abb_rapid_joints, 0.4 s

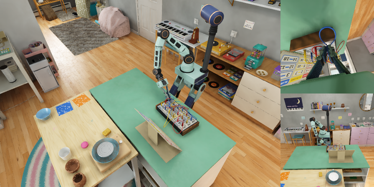R joints 42 41 31 132 52 34 30, 385 116 85, 7 73 -68, -100 9 0, 7. Torso joints 346. Base. Camera 1296 1012 1342, -40 -61 -68, -81 59 -6
MoveAbsJ [42.5,40.9,30.8,131.7,52.3,33.7,29.6], vmax, fine, tool0;
g_MoveTo 7.3;
Set_torso [345.5];
Set_base [0.0,0.0,0.0];

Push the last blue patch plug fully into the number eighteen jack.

MoveAbsJ [33.2,33.3,28.0,133.3,50.2,28.3,39.4], vmax, fine, tool0;
g_MoveTo 0.0;
Set_base [0.0,0.1,0.0];
